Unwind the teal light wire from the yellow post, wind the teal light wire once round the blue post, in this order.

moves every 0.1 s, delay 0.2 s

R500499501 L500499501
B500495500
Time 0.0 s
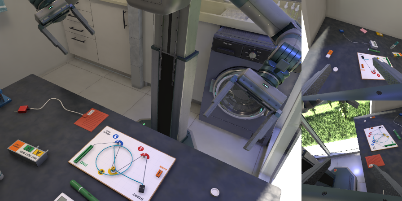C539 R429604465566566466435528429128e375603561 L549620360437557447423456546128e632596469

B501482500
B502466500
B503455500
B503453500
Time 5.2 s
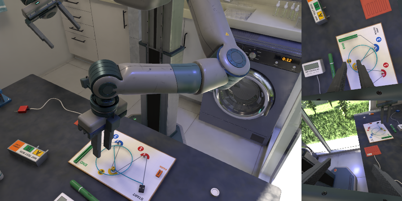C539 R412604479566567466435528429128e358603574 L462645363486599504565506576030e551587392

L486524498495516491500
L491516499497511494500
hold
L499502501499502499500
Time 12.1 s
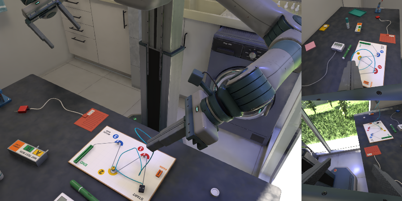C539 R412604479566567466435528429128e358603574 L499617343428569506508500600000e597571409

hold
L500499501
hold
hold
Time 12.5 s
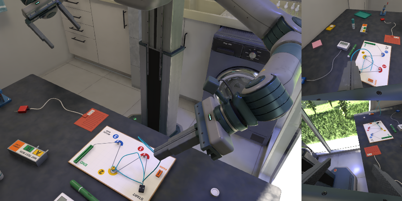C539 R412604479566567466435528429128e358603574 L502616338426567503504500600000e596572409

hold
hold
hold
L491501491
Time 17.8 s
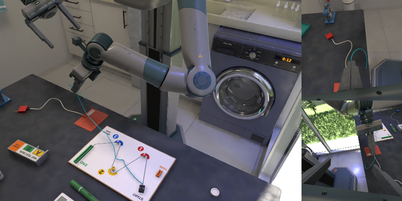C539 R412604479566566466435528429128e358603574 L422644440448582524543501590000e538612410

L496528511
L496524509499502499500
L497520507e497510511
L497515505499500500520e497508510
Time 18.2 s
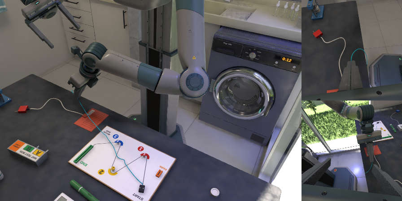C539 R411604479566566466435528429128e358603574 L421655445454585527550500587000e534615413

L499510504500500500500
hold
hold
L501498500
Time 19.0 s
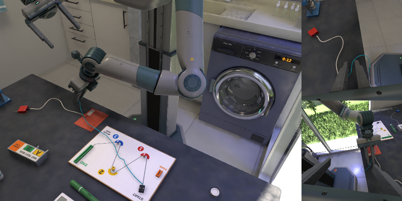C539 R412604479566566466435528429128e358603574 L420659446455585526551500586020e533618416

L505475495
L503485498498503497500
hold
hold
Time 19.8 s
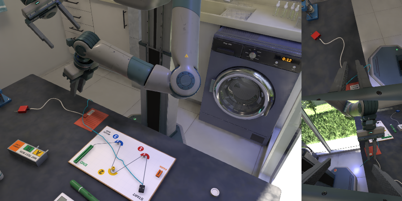C539 R412604479566566466435528429128e358603574 L422649444463590524557502582024e526612409

hold
hold
hold
hold
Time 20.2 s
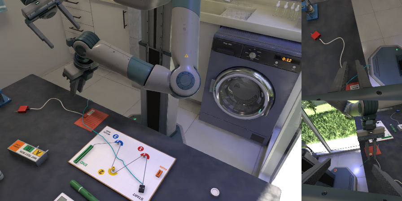C539 R412604479566566466435528429128e358603574 L422649444463590524557502582024e526612409

hold
hold
hold
hold
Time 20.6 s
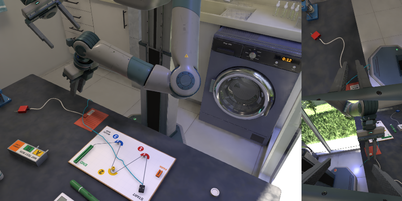C539 R412604479566566466435528429128e358603574 L422649444463590524557502582024e526612409

hold
hold
hold
hold
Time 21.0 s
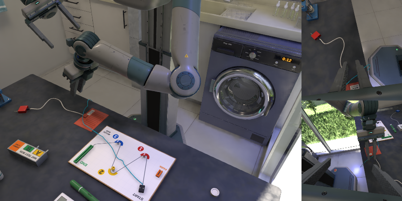C539 R412604479566566466435528429128e358603574 L422649444463590524557502582024e526612409

hold
hold
hold
hold
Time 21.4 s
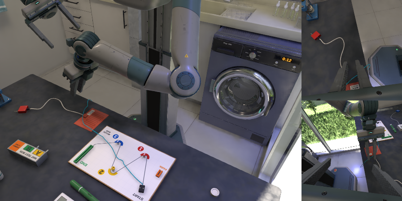C539 R412604479566566466435528429128e358603574 L422649444463590524557502582024e526612409

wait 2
L510498490497502497500
L519497478495504494500
L529496465493506491500
L535497457491507489500
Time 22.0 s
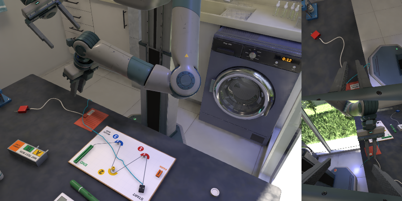C539 R411604479566566466435528429128e358603574 L423649442465591523558502581024e526611408

L540499452490507488500
L542501448489508487500
L542504449490508486500
L540506451490508487500
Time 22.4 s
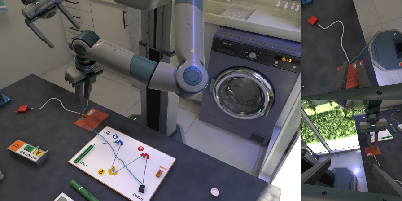C539 R412604479566566466435528429128e358603574 L434648428477596516564503577024e529604401

L536509456491507488500
L532510462492506490503e510489492
L526510468493505491500
L521509476494504493500
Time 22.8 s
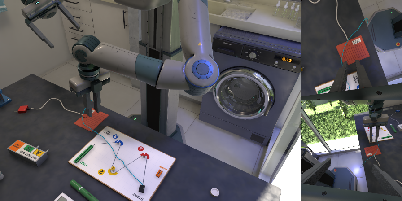C539 R412604479566566466435528429128e358603574 L446651412492600506571501570024e534596395

L514506485
hold
hold
L501499500
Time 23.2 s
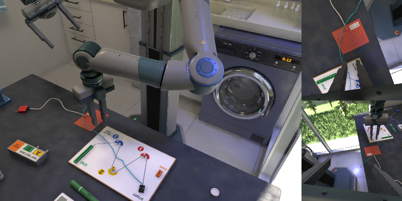C539 R412604479566566466435528429128e357603574 L453654404500600500574500567027e537594393

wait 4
L495501495500500500497
L491502489500499500495
L488505486
L489508486
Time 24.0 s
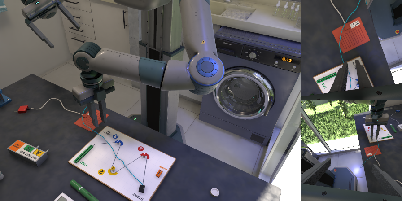C539 R412604479566566466435528429128e357603574 L452654403500600500574500567022e537593393

L492511491
L496513495
L499512498
L500511500
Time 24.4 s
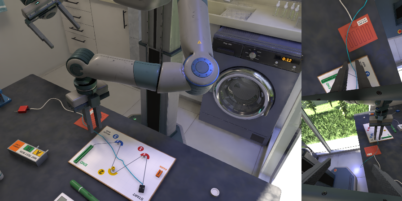C539 R412604479566566466435528429128e358603574 L448657399500600500573500568022e533594393

hold
hold
hold
L501500501500500500478
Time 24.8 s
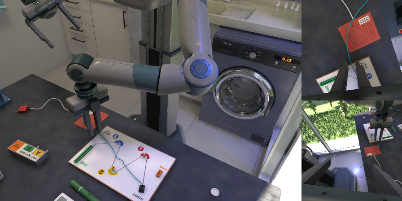C539 R412604479566566466435528429128e357603574 L448660398500600500573500568022e533595394

hold
hold
hold
hold
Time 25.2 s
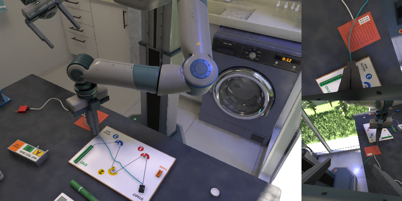C539 R412604479566566466435528429128e358603574 L448661398500600500573500568000e533595394

hold
hold
hold
hold
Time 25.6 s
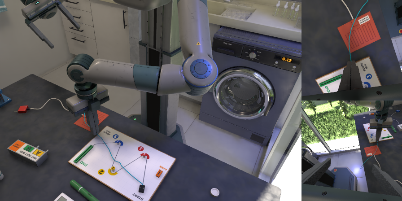C539 R412604479566566466435528429128e358603574 L448661398500600500573500568000e533595394

hold
hold
hold
hold
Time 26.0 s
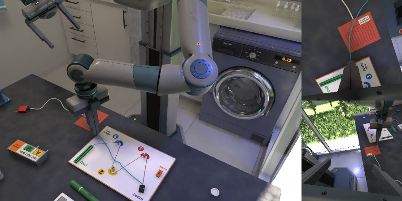C539 R412604479566566466435528429128e357603574 L448661398500600500573500568000e533595394

hold
hold
hold
hold
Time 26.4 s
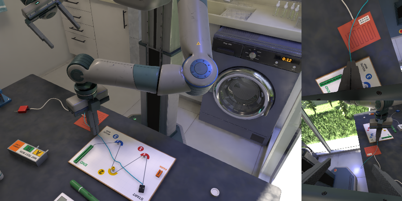C539 R412604479566566466435528429128e357603574 L448661398500600500573500568000e533595394

hold
hold
hold
hold
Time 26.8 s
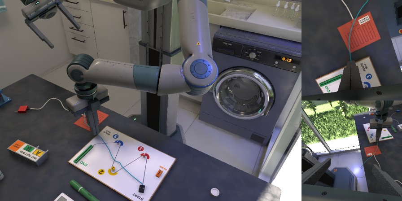C539 R412604479566566466435528429128e357603574 L448661398500600500573500568000e533595394

L504502505500501500500
L509505511500503500500
L517507518500509500500
L523505522500514500500
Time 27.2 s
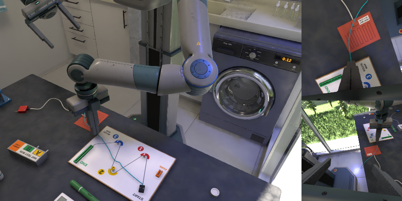C539 R412604479566566466435528429128e357603574 L449661399500600500574500567000e533595394

L527503523500518501500
L528501521500518502500
L531499516499513506500
L533498512498507510500
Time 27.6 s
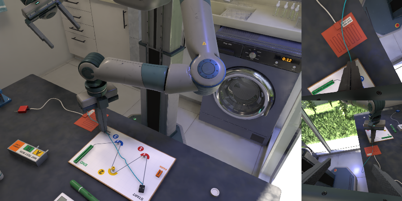C539 R412604479566566466435528429128e358603574 L456663406500600500583500555000e539595395

L534497506498503515500
L532496502497501518500
L529495499497501519500
L524494498498501518500
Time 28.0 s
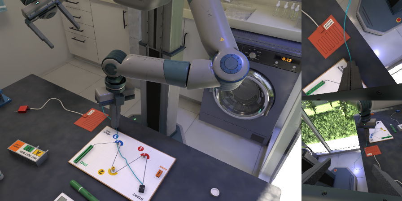C539 R412604479566566466435528429128e358603574 L466663409488599498587512547000e555592396

L516495498499501513500
hold
hold
hold
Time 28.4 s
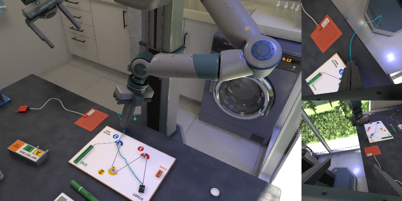C539 R412604479566566466435528429128e358603574 L474661408470595496584529546000e576583400

hold
hold
hold
hold
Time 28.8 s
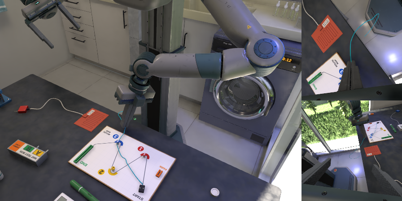C539 R412604479566566466435528429128e357603574 L473661408469595496584530546000e578582400

hold
hold
hold
hold
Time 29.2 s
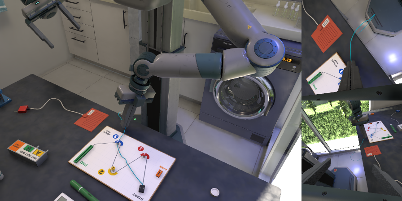C539 R412604479566567466435528429128e357603574 L474661408469595496584530546000e578582400

hold
hold
hold
hold
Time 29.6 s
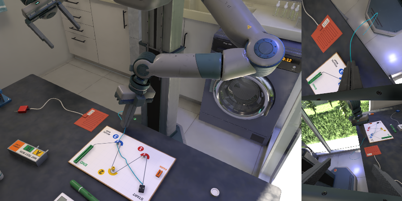C539 R412604479566567466435528429128e357603574 L474661408469595496584530546000e578582400

hold
hold
hold
hold
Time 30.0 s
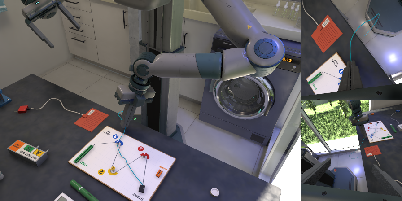C539 R412604479566567466435528429128e357603574 L474661408469595496584530546000e578582400

hold
hold
hold
hold
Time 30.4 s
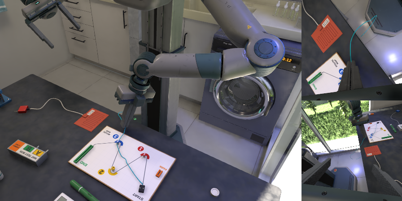C539 R412604479566567466435528429128e357603574 L474661408469595496584530546000e578582400

hold
hold
hold
hold
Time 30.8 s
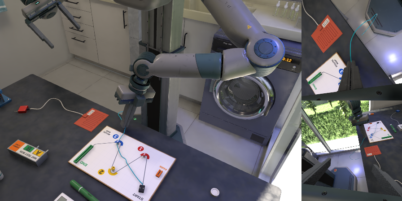C539 R412604479566567466435528429128e357603574 L474661408469595496584530546000e578582400

hold
hold
hold
hold
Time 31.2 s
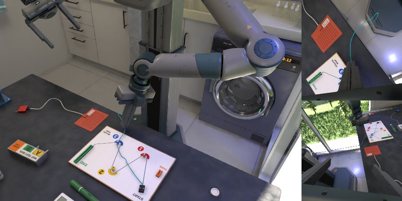C539 R412604479566567466435528429128e357603574 L474661408469595496584530546000e578582400

hold
hold
hold
hold
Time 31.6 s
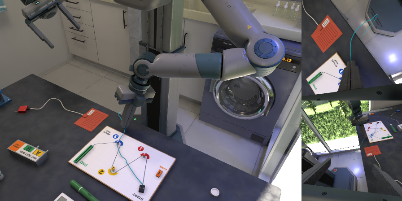C539 R412604479566567466435528429128e357603574 L474661408469595496584530546000e578582400

hold
hold
hold
hold
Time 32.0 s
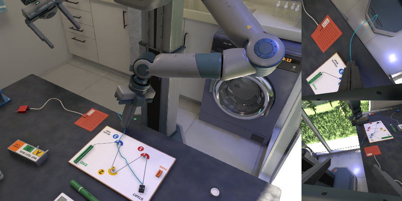C539 R412604479566567466435528429128e357603574 L474661408469595496584530546000e578582400

hold
hold
hold
hold
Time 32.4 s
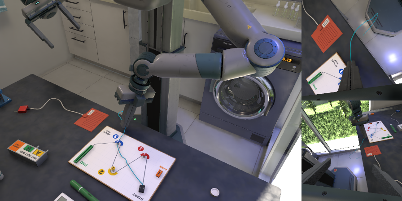C539 R412604479566567466435528429128e357603574 L474661408469595496584530546000e578582400

hold
hold
hold
hold
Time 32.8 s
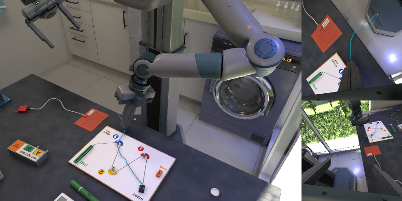C539 R412604479566567466435528429128e357603574 L474661408469595496584530546000e578582400

hold
hold
hold
hold
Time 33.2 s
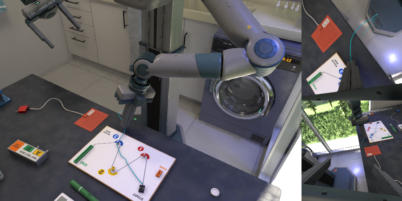C539 R412604479566567466435528429128e357603574 L474661408469595496584530546000e578582400

hold
hold
hold
hold
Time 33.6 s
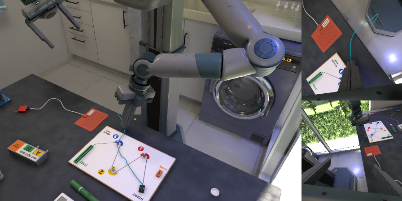C539 R412604479566567466435528429128e357603574 L474661408469595496584530546000e578582400

L508497496498501506500
L515494490497501512500
L522492483497502517500
L522491479497503519500
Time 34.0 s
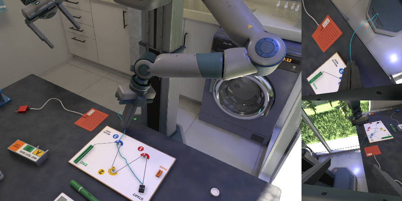C539 R412604479566566466435529429128e358603574 L474661407466594495583532545000e579582400

L519491474497503516500
L514492471497502512500
L507492468498501507500
L501493467
